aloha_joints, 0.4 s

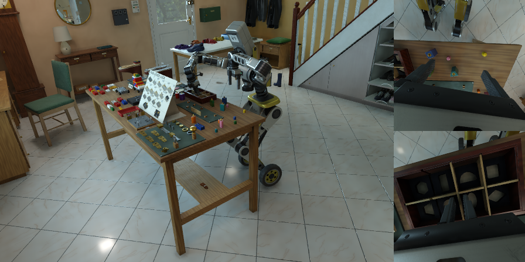R joints 107 39 -106 99 -65 95 -134, 394 -174 845, -29 -5 -95, -19 98 1, 20. L joints 132 52 -90 134 -48 95 -95, 241 160 970, 0 0 -100, 0 100 0, 110. Torso joints 253. Base. Camera 1158 1874 1609, -30 -84 -45, -92 37 -8
[2.303, 0.903, -1.566, 2.345, -0.839, 1.659, -1.664, 1.00, 1.874, 0.681, -1.850, 1.727, -1.128, 1.657, -2.337, 0.18, 0.253, 0.000, 0.000, 0.000]

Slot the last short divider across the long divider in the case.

[2.303, 0.903, -1.565, 2.343, -0.838, 1.661, -1.665, 1.00, 1.933, 0.540, -1.809, 1.583, -1.041, 1.643, -2.031, 0.18, 0.253, 0.000, 0.000, 0.000]
